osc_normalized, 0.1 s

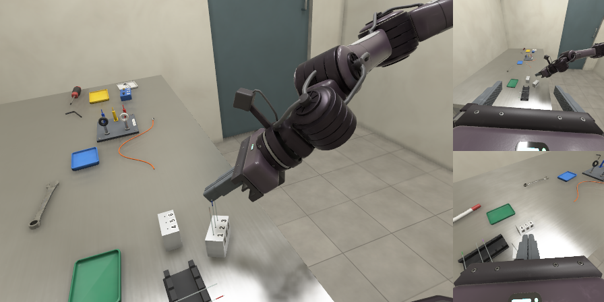R 608 172 100, 78 12 -61, 16 -99 0, 0. L 356 494 322, 71 -66 -24, -69 -71 -11, 110. Camera 430 529 397, 33 -81 -49, -94 -33 -9

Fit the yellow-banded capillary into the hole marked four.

[-0.002, 0.002, 0.064, 0.000, 0.000, 0.000, 0.96, 0.000, 0.000, 0.000, 0.000, 0.000, 0.000, -1.00]
